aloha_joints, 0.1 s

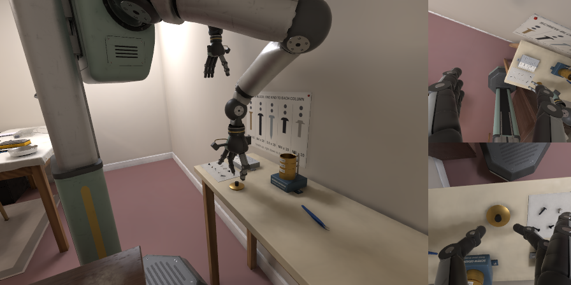R joints 65 52 -105 118 -65 -29 75, 347 -239 60, 0 0 -100, 25 97 0, 49, tips 0 -34 145, 23 101 131, 0 32 147, -23 99 132. L joints 127 17 -121 89 -71 35 -111, 568 108 426, 0 0 -100, 0 -100 0, 126, tips 0 76 145, 23 -74 147, 0 -74 147, -23 -74 147. Torso joints 825. Base. Camera -140 -724 385, 59 75 -29, 77 -63 -6
[2.214, 0.296, -2.120, 1.562, -1.243, 0.613, -1.945, 1.00, 0.000, 0.076, 0.145, 0.023, -0.074, 0.147, 0.000, -0.074, 0.147, -0.023, -0.074, 0.147, 1.136, 0.913, -1.836, 2.054, -1.131, -0.514, 1.312, 0.39, 0.000, -0.034, 0.145, 0.023, 0.101, 0.131, 0.000, 0.032, 0.147, -0.023, 0.099, 0.132, 0.825, 0.000, 0.000, 0.000]

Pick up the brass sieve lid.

[2.214, 0.296, -2.120, 1.562, -1.243, 0.613, -1.945, 1.00, 0.000, 0.076, 0.145, 0.023, -0.074, 0.147, 0.000, -0.074, 0.147, -0.023, -0.074, 0.147, 1.135, 0.913, -1.836, 2.053, -1.129, -0.513, 1.310, 0.39, 0.000, -0.034, 0.145, 0.023, 0.103, 0.129, 0.000, 0.033, 0.147, -0.023, 0.103, 0.129, 0.825, 0.000, 0.000, 0.000]
